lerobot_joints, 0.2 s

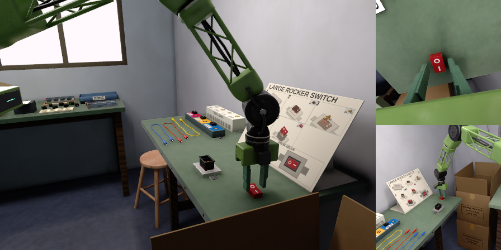R joints 14 67 78 0 34 66, 985 -226 22, 0 0 -100, 98 17 0, 42. Torso joints 816. Base. Camera 717 -850 422, 12 95 -30, 99 -13 -2
{"j1.pos": 13.7, "j2.pos": 67.4, "j3.pos": 78.2, "j4.pos": -0.1, "j5.pos": 34.5, "j6.pos": 66.4, "grip.pos": 41, "t1.pos": 815.6, "forward.pos": 0.0, "left.pos": 0.0, "turn_left.pos": 0.0}

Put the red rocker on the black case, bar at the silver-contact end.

{"j1.pos": 13.7, "j2.pos": 68.1, "j3.pos": 78.1, "j4.pos": -0.2, "j5.pos": 34.0, "j6.pos": 66.4, "grip.pos": 41, "t1.pos": 815.7, "forward.pos": 0.1, "left.pos": -0.1, "turn_left.pos": 0.0}
